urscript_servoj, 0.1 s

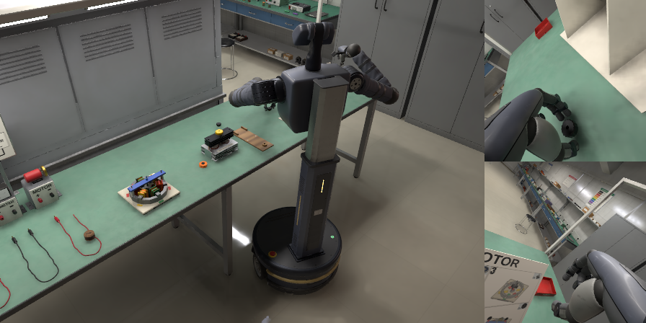R joints 3 61 22 129 37 -78 30, 498 -450 1103, 40 -21 -89, 88 -17 44, 22, tips 15 21 124, 15 73 126, 6 43 74, -10 41 66, -21 39 59. L joints 59 8 -71 56 75 -50 -30, 611 -57 800, 0 0 -100, -38 93 0, 40, tips 15 -19 124, 24 -74 125, 6 -74 126, -10 -40 66, -21 -39 60. Torso joints 702. Base. Camera -1414 881 1997, 76 -28 -59, -34 -94 1
servoj([0.0582, 1.0685, 0.3754, 2.2490, 0.6448, -1.3562, 0.5290]) # right
rq_move(196) # right
set_thumb([0.015, 0.021, 0.124]) # right
set_index([0.015, 0.073, 0.126]) # right
set_middle([0.006, 0.043, 0.074]) # right
set_ring([-0.010, 0.041, 0.066]) # right
set_little([-0.021, 0.039, 0.059]) # right
servoj([1.0344, 0.1363, -1.2464, 0.9808, 1.3019, -0.8768, -0.5206]) # left
rq_move(148) # left
set_thumb([0.015, -0.019, 0.124]) # left
set_index([0.024, -0.074, 0.125]) # left
set_middle([0.006, -0.074, 0.126]) # left
set_ring([-0.010, -0.040, 0.066]) # left
set_little([-0.021, -0.039, 0.060]) # left
set_torso([0.702])
set_base([0.000, 0.000, 0.0000])

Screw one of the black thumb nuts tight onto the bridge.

set_thumb([0.016, 0.020, 0.124]) # right
set_index([0.015, 0.072, 0.125]) # right
set_ring([-0.010, 0.041, 0.065]) # right
servoj([1.0332, 0.1346, -1.2465, 0.9771, 1.3016, -0.8746, -0.5233]) # left
rq_move(165) # left
set_thumb([0.015, -0.023, 0.124]) # left
set_index([0.024, -0.069, 0.125]) # left
set_middle([0.006, -0.069, 0.126]) # left
set_little([-0.021, -0.040, 0.060]) # left
set_base([0.000, 0.000, 0.0002])
